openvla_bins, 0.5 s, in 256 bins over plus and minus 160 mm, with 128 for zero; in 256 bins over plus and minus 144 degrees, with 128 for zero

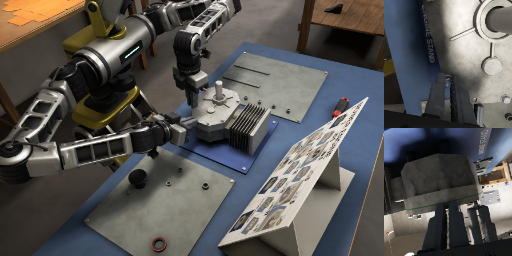R 0 -21 961, 63 -24 74, -76 -41 51, 5. L 2 -81 998, 7 73 68, 64 49 -59, 9. Base. Camera 1577, -7 -73 -68

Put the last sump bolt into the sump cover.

128 128 128 128 128 128 17 128 131 130 128 130 129 1 128 128 128
